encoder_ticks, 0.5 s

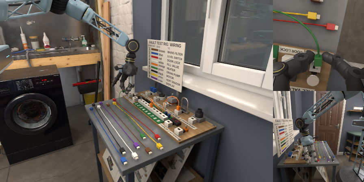R joints -49 75 -51 84 -120 -66 61, 719 228 68, -22 -2 -97, -17 99 2, 12, tips 0 -19 176, 30 114 166, 0 16 178, -30 105 170. Torso joints 649. Base. Camera 354 -707 447, 40 84 -36, 90 -44 -2
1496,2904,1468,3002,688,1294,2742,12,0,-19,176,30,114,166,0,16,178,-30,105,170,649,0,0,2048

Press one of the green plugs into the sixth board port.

1526,2947,1474,2933,678,1218,2848,0,0,-16,175,30,114,166,0,11,176,-30,105,170,650,0,0,2048
